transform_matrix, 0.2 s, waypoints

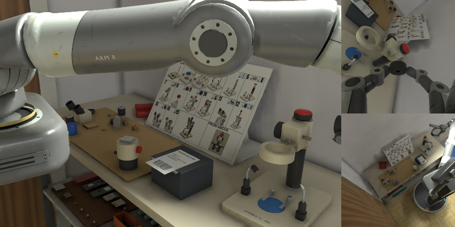R 651 -303 226, 17 89 -43, 66 22 72, 33, tips 0 -29 175, 30 126 156, 0 27 178, -30 125 156. Base. Camera 15 -653 473, 50 80 -34, 85 -53 1
matrix: -0.729 0.663 0.171 0.651 0.409 0.220 0.886 -0.303 0.550 0.715 -0.431 0.226; gripper: 0.033; thumb: 0.000 -0.029 0.175; index: 0.030 0.126 0.156; middle: 0.000 0.027 0.178; ring: -0.030 0.125 0.156
base: 0.000 0.000 0.000

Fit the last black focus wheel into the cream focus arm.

matrix: -0.716 0.681 0.152 0.649 0.360 0.174 0.917 -0.288 0.598 0.711 -0.370 0.188; gripper: 0.018; thumb: 0.000 -0.024 0.174; middle: 0.000 0.019 0.176; ring: -0.030 0.125 0.157
